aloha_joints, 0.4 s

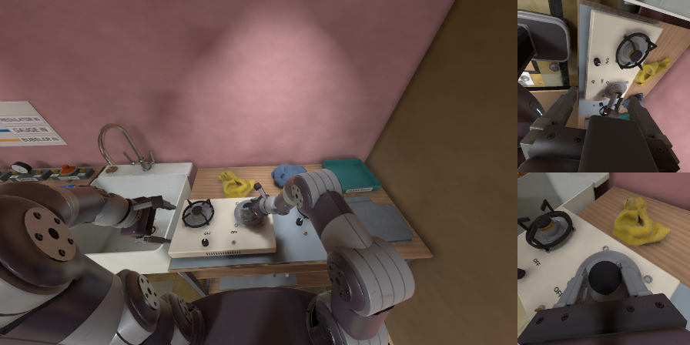R joints -13 16 57 83 122 32 27, 504 17 146, 48 57 -67, 77 -64 0, 58. L joints 38 1 -9 139 34 51 29, 319 267 331, 30 -32 -90, 95 3 30, 94. Torso joints 743. Base. Camera 24 -3 823, 72 -4 -69, -5 -100 0
[0.658, 0.020, -0.153, 2.426, 0.588, 0.892, 0.506, 1.00, -0.228, 0.281, 1.002, 1.450, 2.131, 0.558, 0.467, 0.61, 0.743, 0.000, 0.000, 0.000]

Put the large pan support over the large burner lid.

[0.659, 0.019, -0.153, 2.427, 0.588, 0.892, 0.505, 1.00, -0.221, 0.256, 0.979, 1.482, 2.099, 0.552, 0.497, 0.73, 0.743, 0.000, 0.000, 0.000]
